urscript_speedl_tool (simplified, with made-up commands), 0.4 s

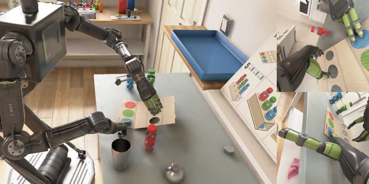R -18 873 836, 28 95 -11, 39 -1 92, 96, tips 123 4 33, 28 152 84, 5 161 92, -10 38 59, -28 36 54. L 135 768 974, 55 84 -3, -13 12 98, 73, tips 15 -3 124, 21 -91 125, 4 -92 125, -12 -93 122, -28 -94 108. Base. Camera 1610, 5 57 82, 100 -9 0

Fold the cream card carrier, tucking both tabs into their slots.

right: speedl(in_tool([0.000, 0.000, 0.000, 0.00, 0.00, 0.00]), a=5)
right: rq_move(0)
right: set_thumb([0.000, 0.000, 0.000])
right: set_index([-0.003, 0.000, 0.000])
right: set_middle([-0.001, 0.000, 0.000])
right: set_ring([0.000, 0.000, 0.000])
right: set_little([0.000, 0.000, 0.000])
left: speedl(in_tool([-0.033, 0.005, 0.000, -0.17, 0.36, -1.11]), a=5)
left: rq_move(56)
left: set_thumb([0.000, 0.004, 0.000])
left: set_index([0.000, -0.002, 0.000])
left: set_middle([0.000, 0.000, 0.000])
left: set_ring([0.000, 0.000, 0.000])
left: set_little([0.000, 0.000, 0.000])
set_base([0.000, 0.000, 0.000])
